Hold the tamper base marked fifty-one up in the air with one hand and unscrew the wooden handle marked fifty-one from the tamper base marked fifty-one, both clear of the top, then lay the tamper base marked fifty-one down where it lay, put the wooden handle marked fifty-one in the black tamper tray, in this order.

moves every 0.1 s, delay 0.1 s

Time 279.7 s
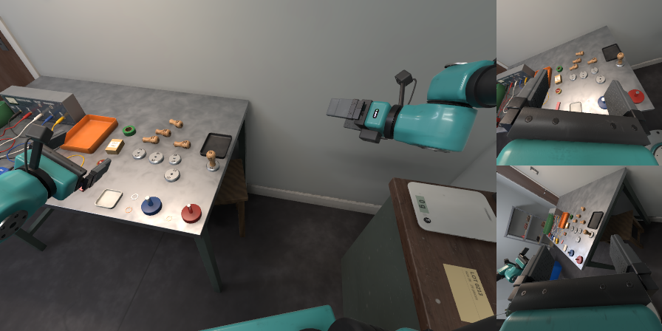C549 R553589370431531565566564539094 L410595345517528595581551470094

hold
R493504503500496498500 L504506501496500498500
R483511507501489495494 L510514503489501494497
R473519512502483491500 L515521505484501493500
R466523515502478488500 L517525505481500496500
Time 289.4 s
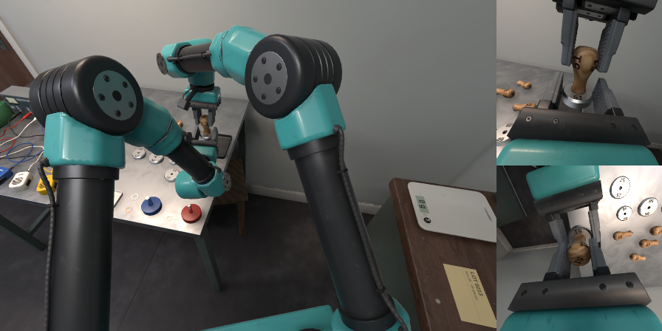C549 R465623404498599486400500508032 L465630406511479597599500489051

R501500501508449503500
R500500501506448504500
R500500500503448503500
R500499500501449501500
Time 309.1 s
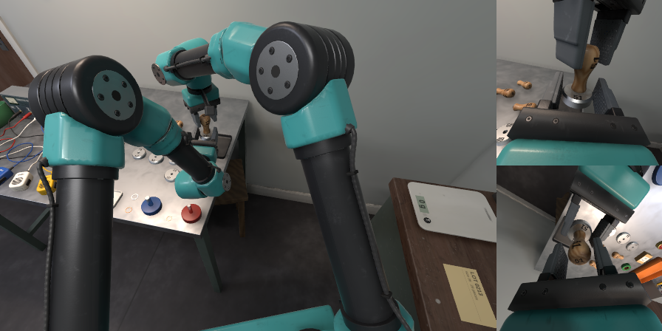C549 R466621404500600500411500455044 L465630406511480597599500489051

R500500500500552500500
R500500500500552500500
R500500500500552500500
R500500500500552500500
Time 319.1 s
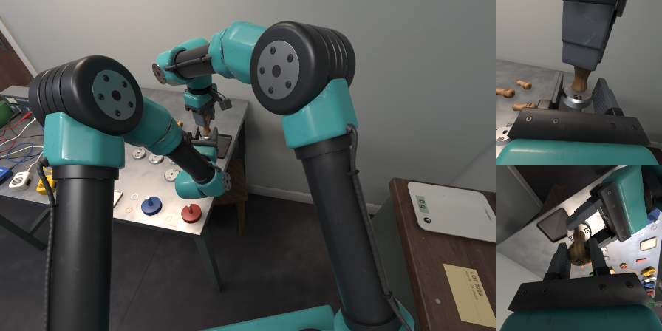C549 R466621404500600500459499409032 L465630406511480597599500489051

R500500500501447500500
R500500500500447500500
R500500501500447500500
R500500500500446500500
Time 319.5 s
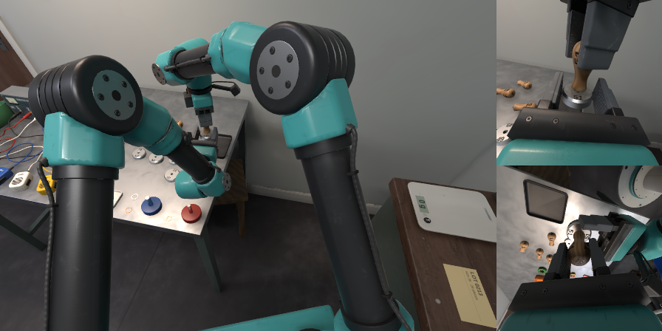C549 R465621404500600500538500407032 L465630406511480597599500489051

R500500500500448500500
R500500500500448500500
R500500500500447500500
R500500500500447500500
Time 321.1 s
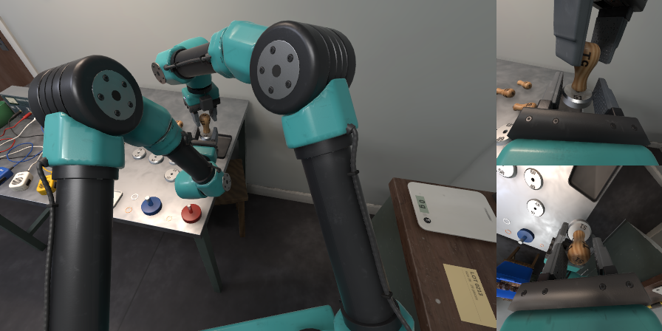C549 R466621404500600500590500544044 L465630406511480597599500489051

R500500500500549500500
R500500500500551500500
R500500500500553500500
R500500500500553500500
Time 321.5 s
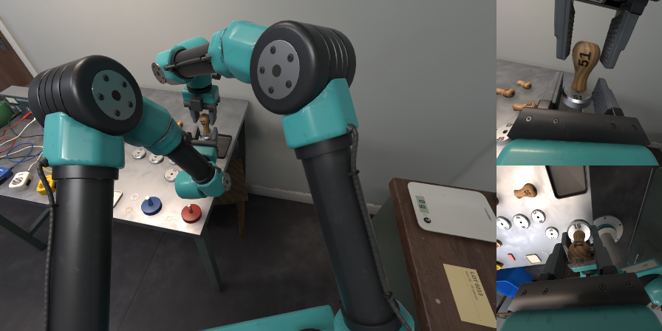C549 R466621404500600500596500471044 L465630406511480597599500489051

R500500500500552500500
R500500500500551500500
R500500500500552500500
R500500500500552500500
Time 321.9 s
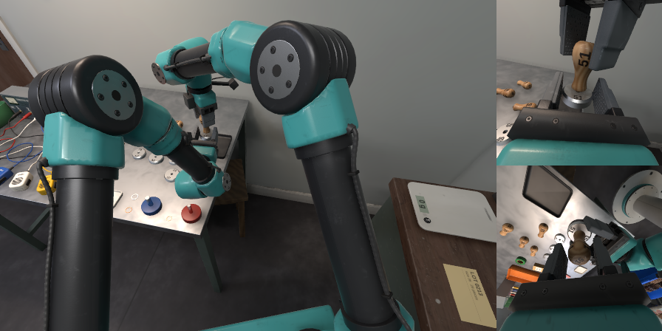C549 R466621404500600500547500412044 L465630406511480597599500489051

R500500500500553500500
R500500500499553500500
R500500500499552500500
R500500500500552500500
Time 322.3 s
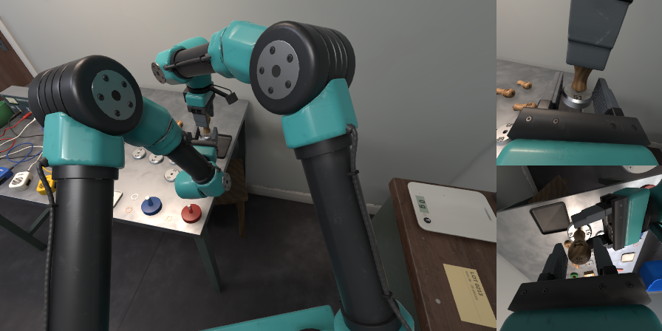C549 R465621404500600500470500405044 L465630406511480597599500489051

R500500500500553500500
R500500500500552500500
R500500500500551500500
R500500500500553500500
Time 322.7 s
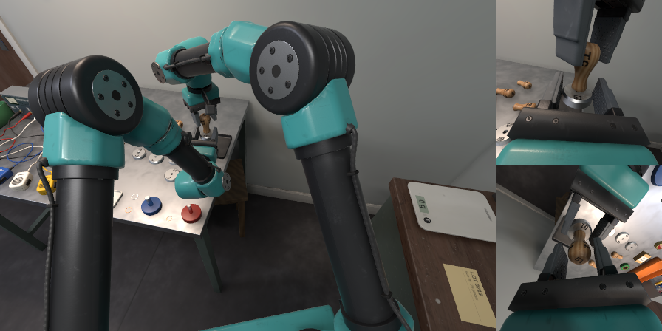C549 R466621404500600500416500446044 L465630406511480597599500489051

R500500500500553500500
R500500500500552500500
R500500500500552500500
R500500500500552500500
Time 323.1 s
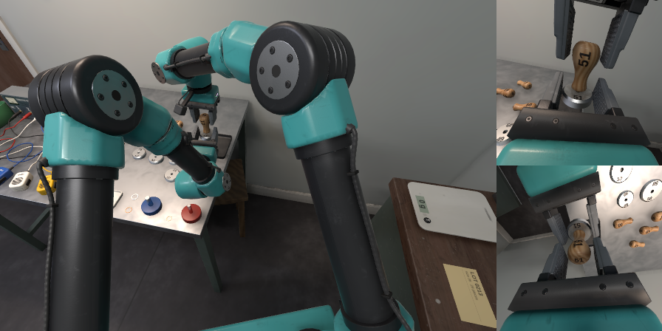C549 R465621404500600500405500532044 L465630406511480597599500489051

R500500500500552500500
R500501500500553500500
R500501500500552500500
R500501500500552500500
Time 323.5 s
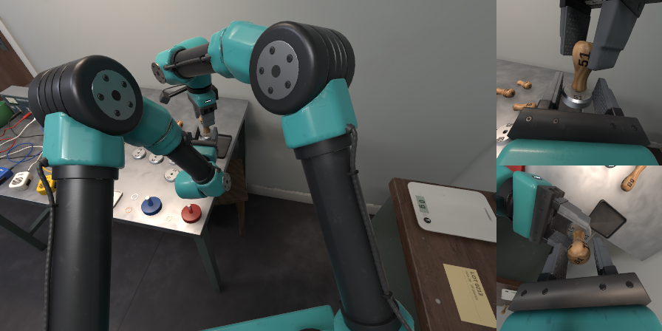C549 R465621404500600500456500590044 L465630406511480597599500489051

R500501499500552500500
R500501499500549500500
R500500500500545500478
R500500501500531500500
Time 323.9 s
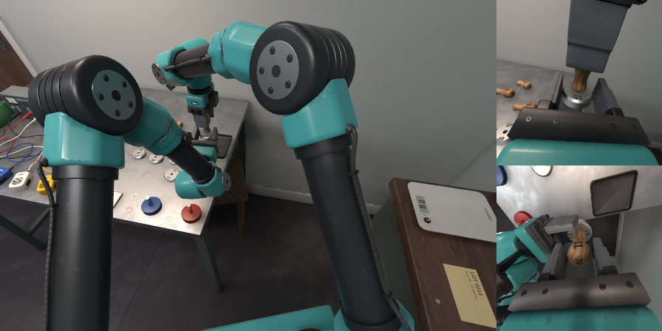C549 R465621404500600500530500596044 L465630406511480597599500489051

R500500500500515500500
R500500500500495500500
R500500500500475500500
R500500500500461500500
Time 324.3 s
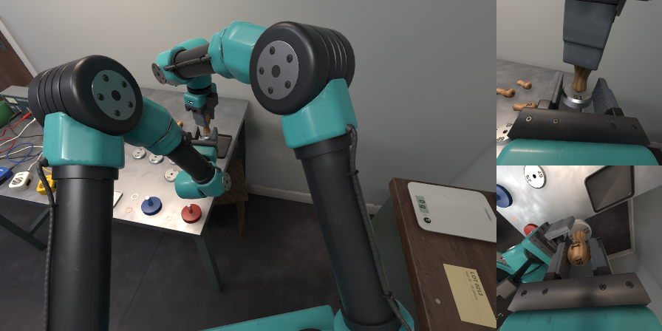C549 R465621404500600500540500592033 L465630406511480597599500489051

R500500500500453500500
R500500500500450500500
R500500500500449500500
R500500500500449500500
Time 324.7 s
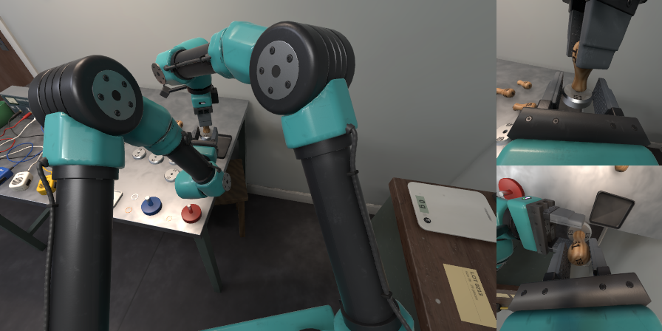C549 R465621404500600500470500595033 L465630406511480597599500489051

R500500500500449500500
R500500500500448500500
R500500500500449500500
R500500500500448499500
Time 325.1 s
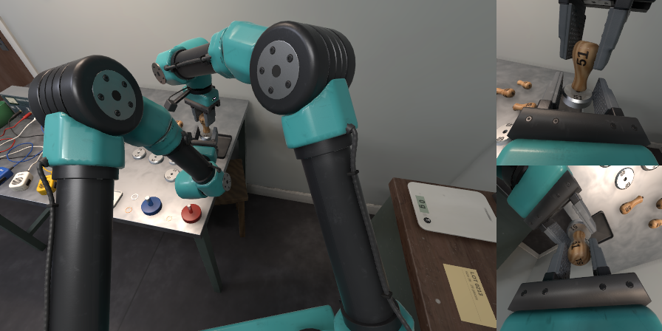C549 R465621404499600500411500547033 L465630406511480597599500489051

R501500500500449499500
R501500500500448500500
R501500500500449500500
R500500500501448499500
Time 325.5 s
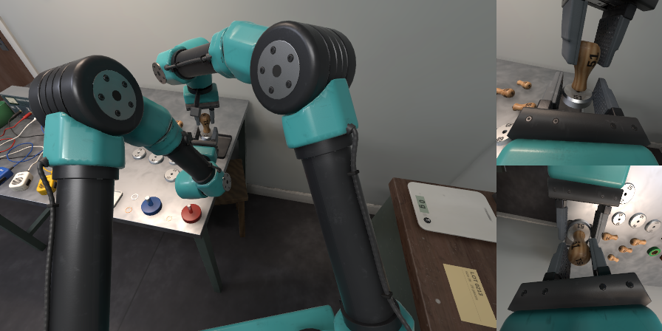C549 R466621404499600500404499472033 L465630406511479597599500489051

R500500500501448499500
R500500500500449499500
R500500500500448499500
R500500500501448500500
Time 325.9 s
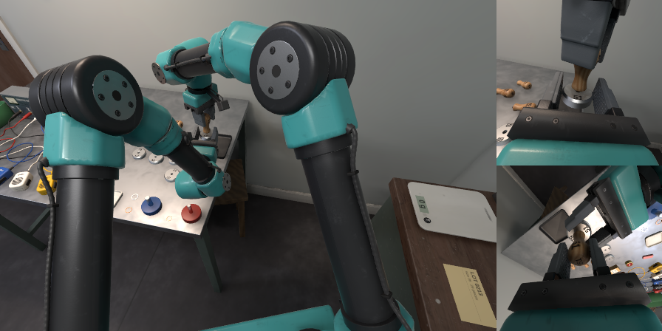C549 R465621404500600500452499412033 L465630406511479597599500489051

R500500500501449500500
R500500500500448500500
R500500501500449500500
R501500500500449500500
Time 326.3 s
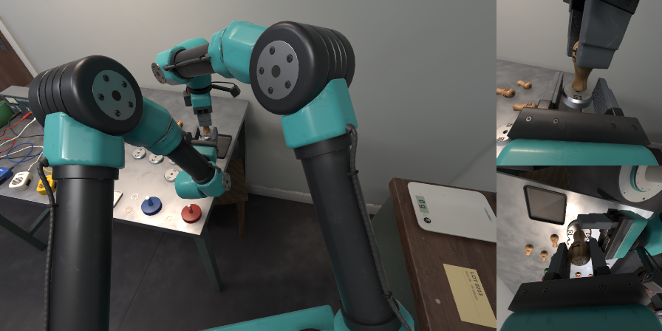C549 R465621404500600500528500404033 L465630406511480597599500489051

R500499500501449500500
R500498500501448500500
R500497500500451500500
R500496500500457500500
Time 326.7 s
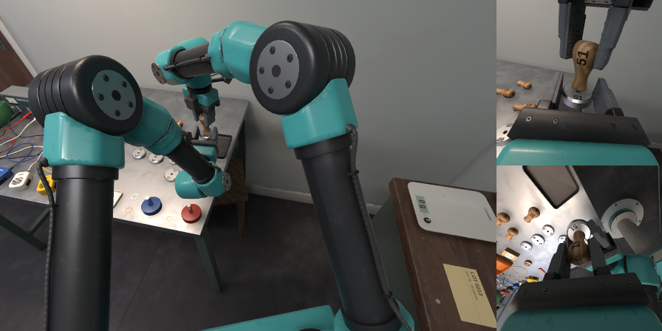C549 R466621404500600500587500451033 L465630406511479597599500489051

R500497500500470500500 L500500500
R500499500500486500500
hold
hold
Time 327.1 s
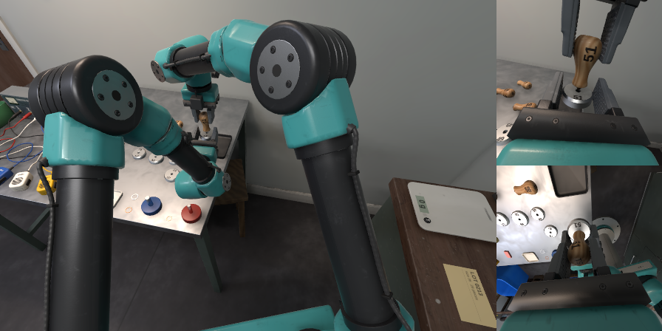C549 R465620404500600500599500486033 L465630406511480597599500489051

R500496500
R500493501 L500501501499500500500
R501492504501501500500 L499507504495499501500
R501495508502501499500 L498514508491498503500
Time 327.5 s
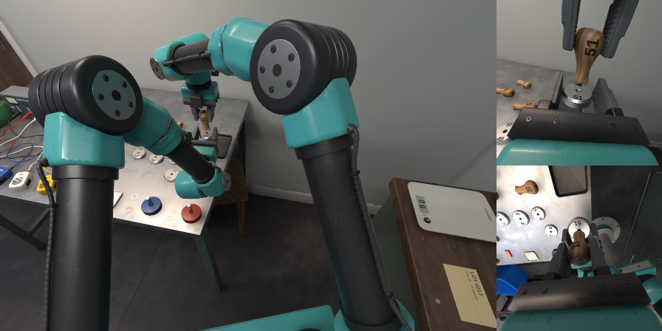C549 R465618405500600500599500485033 L465631406511481598599500489051

R502502514504500499500 L497523511485497505500
R502511518506500499500 L496529512480497505500
R502515520507500499500 L497531510479498504500
R502516520507500498500 L498531507478498503500
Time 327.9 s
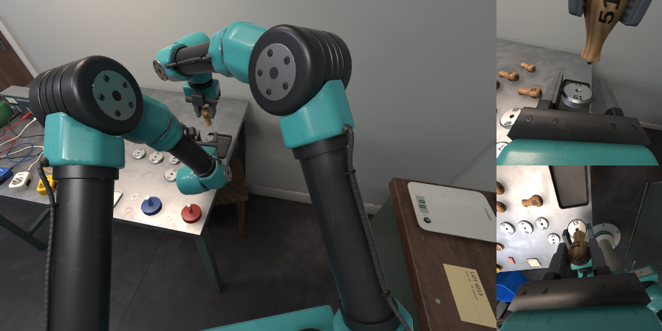C549 R466620411502600507599500485033 L464642411508506600600504492051

R503516521506500498500 L500531504478499502500
R502517521506500499500 L503529501478501500500
R501516520507500500500 L504527499480501499500
R501517519507499499500 L505525497482501499500
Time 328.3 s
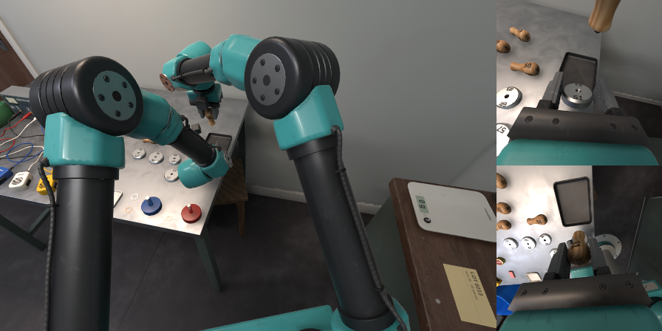C549 R467627420504599516599499485033 L464655412507537593600503491051

R502517519506499499500 L505524497488502499500
R502516518506499499500 L503523498493501499500
R501517518506498500500 L501519498
R500516517506498500500 L500514497
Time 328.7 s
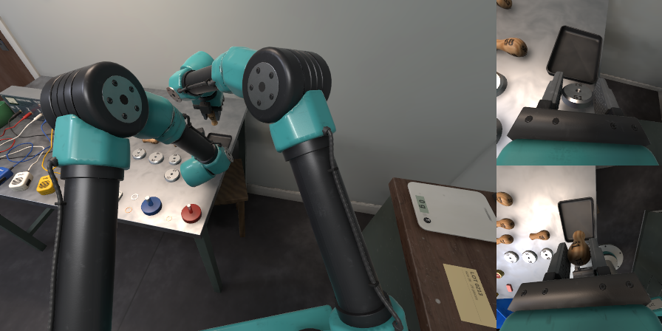C549 R468635428505597525599499486033 L466666411509552585599500489051

R500516516506498500500 L499510496
R500517516505498500500 L499507495
R500516515505498500500 L499508495
R499515513505498500500 L500507496
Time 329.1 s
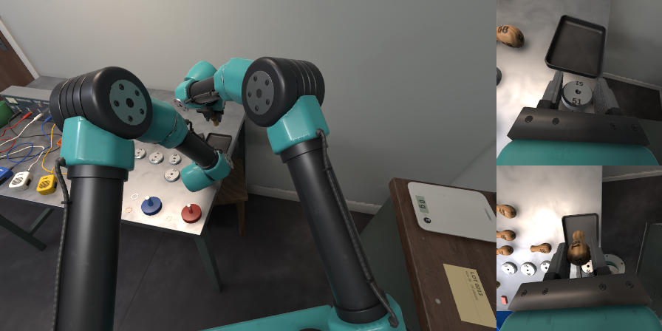C549 R468641435504595532599500489033 L466669410509551585599500490051

R500511510 L500505497
R500507506502499500500 L500503498
R500503503
hold
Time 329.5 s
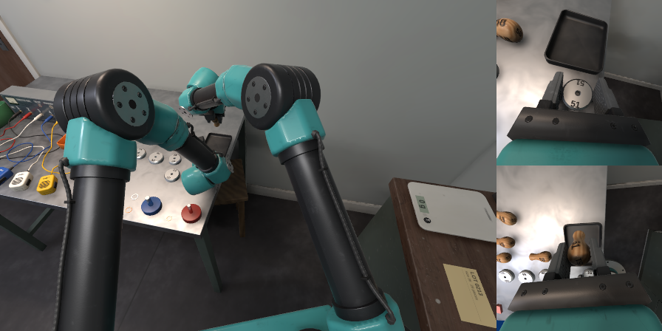C549 R468646439503593537600500491033 L466672409509551586599501490051

hold
hold
L500501500499500499510
L500501500499500499509
L500500500500500500500
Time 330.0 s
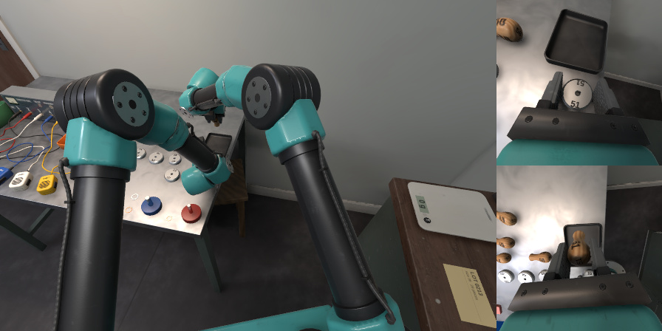C549 R468646440503593537600500491033 L466672409509551585599500489057

hold
hold
hold
L500496498
R500501500 L499492495500501500500
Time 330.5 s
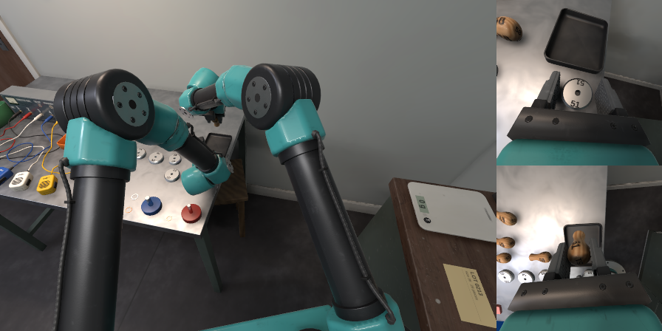C549 R468646440503593537600500491033 L466672408509551585599500489059

R500505499 L496485490
R500512499 L492478487
R500520499 L484474485501499500500
R500526500 L474475486502497499500
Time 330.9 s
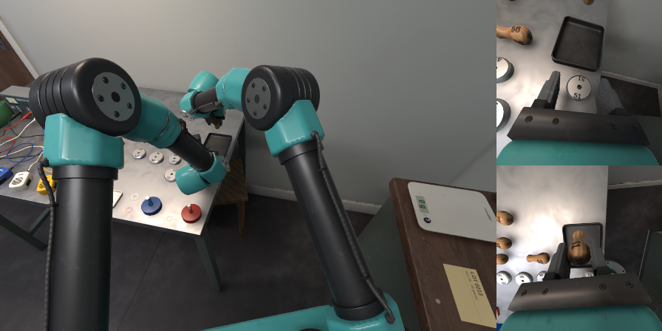C549 R468650439503593537600500491033 L463664404510551585599500489059

R500527500 L466475490502495499500
R500525499 L460474495502494499500
R500519497 L456475499503493499500
R499515495499500500500 L456476501504492499500
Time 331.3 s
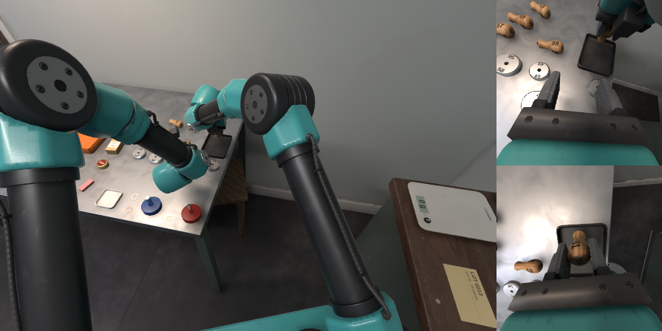C549 R468661439503593537600500491033 L447653400504548588600499497059

R499512492498500500500 L458477502504492500500
R499509489497500500500 L461479502504493500500
R499511488496500501500 L470484502503495499500
R499512488496500501500 L481490501502497499500
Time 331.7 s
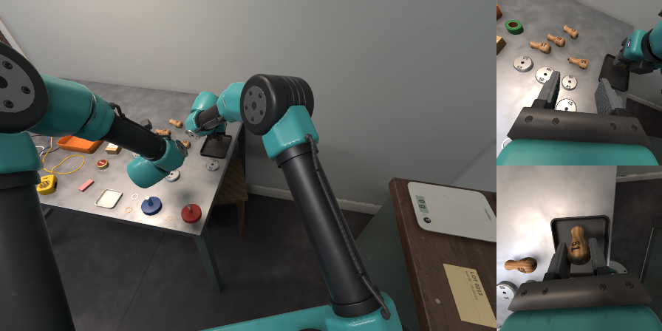C549 R467665435503594535600500491033 L429643400494543590600498507059

R499511488496500500500 L491495500501498500500
R499511489496500500500
R499512490496500501500
R499511493496500501500 L500500501
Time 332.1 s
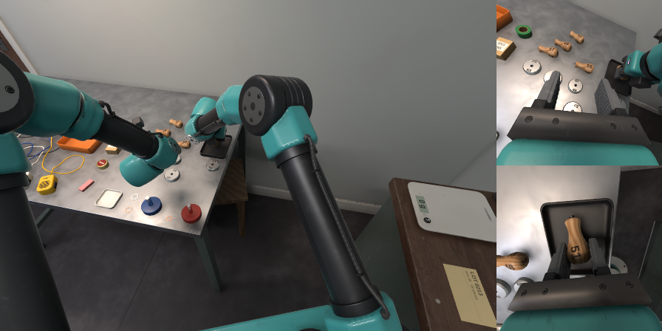C549 R467670430503596529600500491033 L426641400493542591600497509059

R499509495497500500500
R500506497
R500503498499500500500
hold
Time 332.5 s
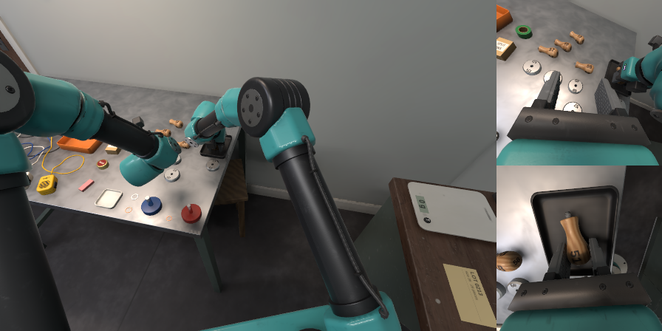C549 R467673428502596526600500491033 L426641401493542591600497509059

hold
R500500500500500500511
hold
hold
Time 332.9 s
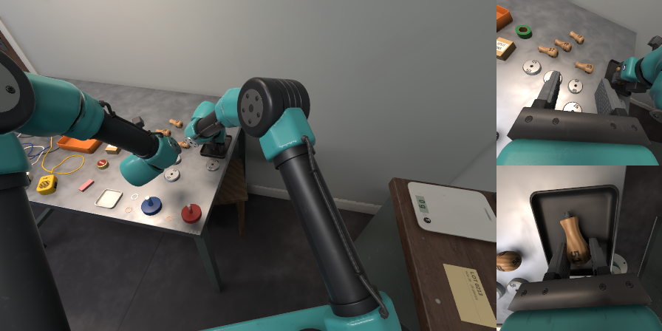C549 R467673428502596526600500491038 L426641401493542591600497509059

hold
hold
R500496500
R500490499
R500480496
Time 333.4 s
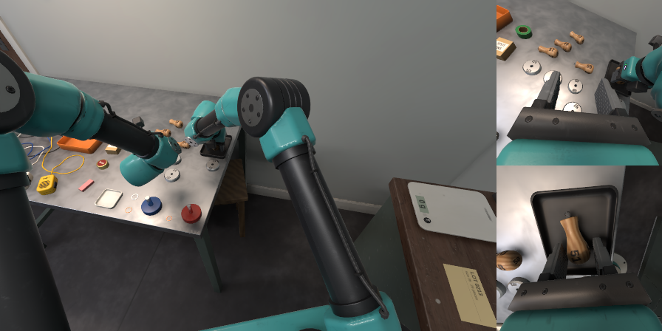C549 R467672428502596526600500491044 L426641401493542591600497509059

R501472494500500500505
R503466491
R505463487499500500510
R507460484
